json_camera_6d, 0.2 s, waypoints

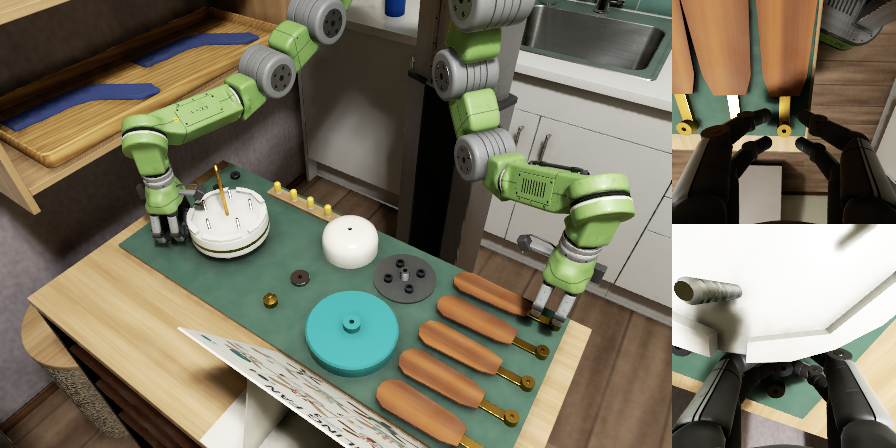R -351 21 1095, 3 72 69, -9 69 -72, 0, tips 18 -5 146, 18 8 146, -18 17 146, -18 -20 146. L 387 149 884, 3 72 69, 58 -57 58, 28, tips 18 22 146, 18 -22 147, -18 -22 147, -18 22 146. Base. Camera 786, -3 -72 -69
{"right": {"position": [-0.351, 0.021, 1.095], "rotation": [0.995, 0.042, -0.085, -0.091, 0.688, -0.720], "gripper": 0.000, "thumb": [0.018, -0.005, 0.146], "index": [0.018, 0.008, 0.146], "middle": [-0.018, 0.017, 0.146], "ring": [-0.018, -0.020, 0.146]}, "left": {"position": [0.387, 0.149, 0.884], "rotation": [-0.813, -0.387, 0.436, 0.582, -0.573, 0.576], "gripper": 0.028, "thumb": [0.018, 0.022, 0.146], "index": [0.018, -0.022, 0.147], "middle": [-0.018, -0.022, 0.147], "ring": [-0.018, 0.022, 0.146]}, "base": [0.000, 0.000, 0.000]}

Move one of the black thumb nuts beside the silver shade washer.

{"right": {"position": [-0.351, 0.010, 1.085], "rotation": [0.995, 0.050, -0.087, -0.098, 0.692, -0.716], "gripper": 0.000, "thumb": [0.018, -0.002, 0.145], "index": [0.018, 0.005, 0.145], "middle": [-0.018, 0.013, 0.145], "ring": [-0.018, -0.016, 0.145]}, "left": {"position": [0.387, 0.149, 0.883], "rotation": [-0.807, -0.389, 0.444, 0.589, -0.570, 0.573], "gripper": 0.029, "thumb": [0.018, 0.022, 0.146], "index": [0.018, -0.022, 0.147], "middle": [-0.018, -0.022, 0.147], "ring": [-0.018, 0.022, 0.147]}, "base": [0.000, 0.000, 0.000]}
